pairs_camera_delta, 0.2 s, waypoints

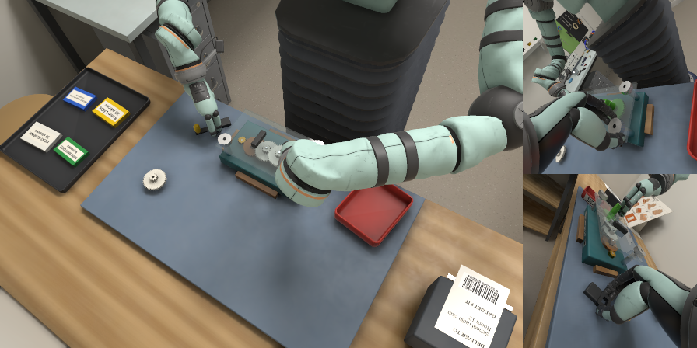R -105 -112 897, 10 50 86, 31 81 -50, 18, tips 12 23 104, 17 53 105, 4 54 105. L 66 2 731, 10 50 86, 28 82 -50, 25, tips 13 -20 104, 18 -58 106, 3 -58 105. Base. Camera 1558, -10 -49 -86

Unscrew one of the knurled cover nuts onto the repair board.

R: position x=+0 y=+1 z=+1 rotation rx=-0.1 ry=+0.1 rz=+0.5 grip=-14 thumb thumb_x=+2 thumb_y=+11 thumb_z=-2 index index_x=+0 index_y=-7 index_z=-2 middle middle_x=-1 middle_y=-4 middle_z=-2 | L: position x=+0 y=+0 z=+1 rotation rx=-0.1 ry=-0.3 rz=-0.3 grip=-3 thumb thumb_x=+0 thumb_y=+1 thumb_z=+0 index index_x=+0 index_y=+1 index_z=+0 middle middle_x=+0 middle_y=+5 middle_z=+0 | base forward=+1 left=+0 turn_left=+0.1
